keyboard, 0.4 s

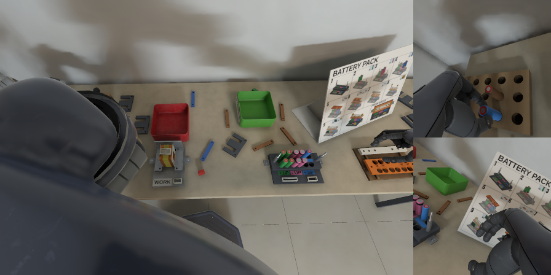R 574 533 251, -32 94 11, -36 -23 90, 40, tips 15 19 125, 24 74 126, 6 74 125, -10 40 66, -21 39 60. L -626 599 478, -1 100 0, 57 1 -82, 5, tips 15 -32 124, 16 -60 125, 6 -45 63, -10 -42 57, -22 -41 51. Base. Head 34 60. Camera 1526, 0 87 49, 100 0 0

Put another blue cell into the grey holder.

R> x1 L> d4 r78 w2 x5 ring 0 -1 -1
